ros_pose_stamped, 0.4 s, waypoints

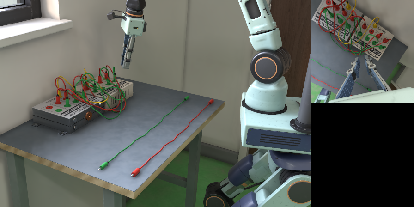R 548 -138 183, 17 -3 -98, 47 -87 11, 19. Base. Camera 200 1249 640, 15 -90 -40, -98 -18 3
pose: {position: {x: 0.5485, y: -0.1385, z: 0.1830}, orientation: {x: 0.965, y: 0.248, z: 0.082, w: 0.035}}
gripper: {position: 0.0186}
base: {forward: 0.0000, left: 0.0000, turn_left: 0.000}

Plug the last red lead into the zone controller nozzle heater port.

pose: {position: {x: 0.4355, y: -0.1615, z: 0.1813}, orientation: {x: 0.924, y: 0.344, z: -0.101, w: 0.132}}
